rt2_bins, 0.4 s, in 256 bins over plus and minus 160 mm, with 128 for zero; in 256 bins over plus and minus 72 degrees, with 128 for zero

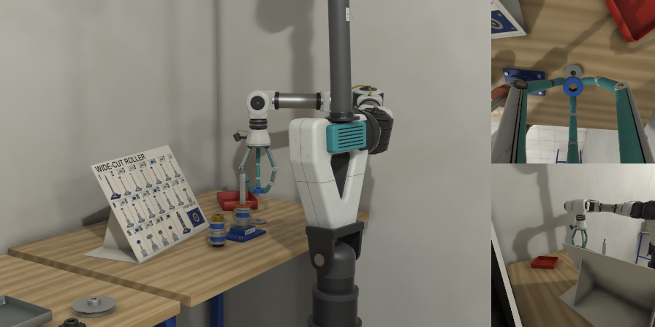R 519 -266 116, 0 0 -100, -27 -96 0, 36, tips 0 -25 198, 21 13 199, -21 12 199. Base. Camera -1041 1406 606, 69 -71 -17, -72 -70 0

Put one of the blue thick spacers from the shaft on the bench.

0 129 128 79 128 128 150 224 128 128 128 128 128 128 128 128 128 128 128 128
